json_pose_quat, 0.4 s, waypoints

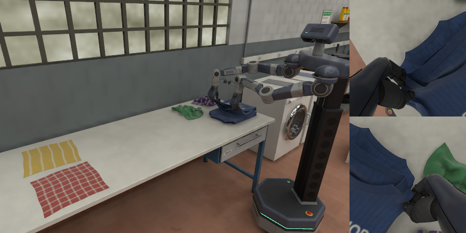R 573 -414 923, -39 -36 -84, 62 57 -54, 0, tips 16 48 121, 16 63 127, 5 49 122, -12 50 122, -28 52 109. L 440 -236 925, -43 -32 -84, -68 -50 54, 3, tips 14 -37 124, 24 -55 126, 4 -56 126, -13 -50 123, -27 -50 109. Base. Camera 891 1540 1611, 2 -92 -40, -100 -2 0
{"right": {"position": [0.573, -0.414, 0.923], "rotation": [0.112, -0.384, -0.880, 0.256], "gripper": 0.000, "thumb": [0.016, 0.048, 0.121], "index": [0.016, 0.063, 0.127], "middle": [0.005, 0.049, 0.122], "ring": [-0.012, 0.050, 0.122], "little": [-0.028, 0.052, 0.109]}, "left": {"position": [0.440, -0.236, 0.925], "rotation": [0.250, 0.858, -0.432, -0.124], "gripper": 0.003, "thumb": [0.014, -0.037, 0.124], "index": [0.024, -0.055, 0.126], "middle": [0.004, -0.056, 0.126], "ring": [-0.013, -0.050, 0.123], "little": [-0.027, -0.050, 0.109]}, "base": [0.000, 0.000, 0.000]}

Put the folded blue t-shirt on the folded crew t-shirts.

{"right": {"position": [0.590, -0.401, 0.899], "rotation": [0.118, -0.384, -0.874, 0.275], "thumb": [0.020, 0.072, 0.108], "index": [0.020, 0.037, 0.117], "middle": [0.005, 0.047, 0.121], "little": [-0.028, 0.053, 0.109]}, "left": {"position": [0.457, -0.222, 0.901], "rotation": [0.270, 0.851, -0.429, -0.135], "gripper": 0.000, "thumb": [0.020, -0.073, 0.106], "index": [0.020, -0.036, 0.117], "middle": [0.005, -0.045, 0.120], "ring": [-0.012, -0.048, 0.122]}}
